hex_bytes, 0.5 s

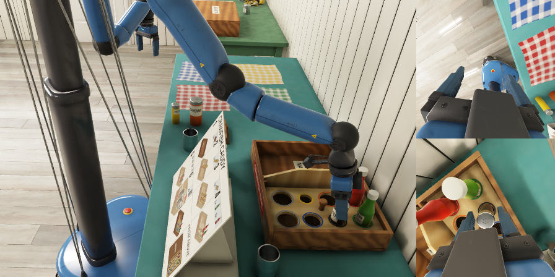R 391 691 695, 22 97 -8, -38 1 -93, 54. L -261 632 1642, 0 100 0, 79 0 -61, 94. Base. Camera 799, 2 57 82, 100 -4 0

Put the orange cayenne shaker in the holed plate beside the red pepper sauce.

7CB7A15E980B8157E4349800800800800800800000800800800
